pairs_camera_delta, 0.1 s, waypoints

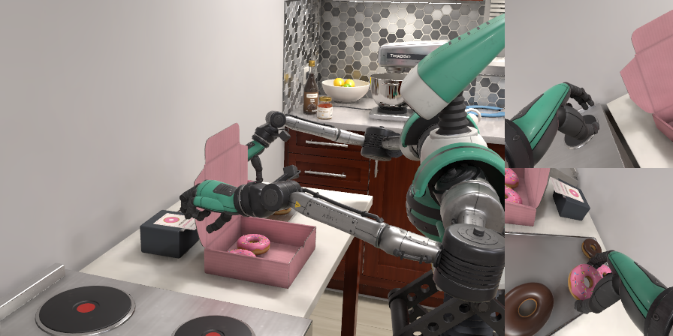R -23 55 1836, -2 95 30, -91 11 -39, 74, tips 15 3 124, 24 91 125, 6 91 125, -10 42 58, -21 41 52. L -102 103 1222, -41 64 64, 78 62 -12, 34, tips 15 -22 125, 24 -71 126, 6 -71 125, -10 -40 66, -22 -39 60. Base. Camera 681, 0 -95 -30

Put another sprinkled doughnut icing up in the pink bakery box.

R: position x=+67 y=+4 z=-116 rotation rx=+0.1 ry=+0.0 rz=-0.8 grip=-16 thumb thumb_x=+0 thumb_y=+7 thumb_z=+0 index index_x=+0 index_y=-3 index_z=+0 middle middle_x=+0 middle_y=-4 middle_z=+0 ring ring_x=+0 ring_y=+0 ring_z=+0 little little_x=+1 little_y=+0 little_z=+1 | L: position x=+0 y=+0 z=+0 rotation rx=-0.3 ry=+0.0 rz=-0.6 grip=-1 thumb thumb_x=+0 thumb_y=+0 thumb_z=+0 index index_x=+0 index_y=+1 index_z=+0 middle middle_x=+0 middle_y=+0 middle_z=+0 ring ring_x=+0 ring_y=+0 ring_z=+0 little little_x=+1 little_y=+0 little_z=+0 | base forward=+0 left=+0 turn_left=+0.0
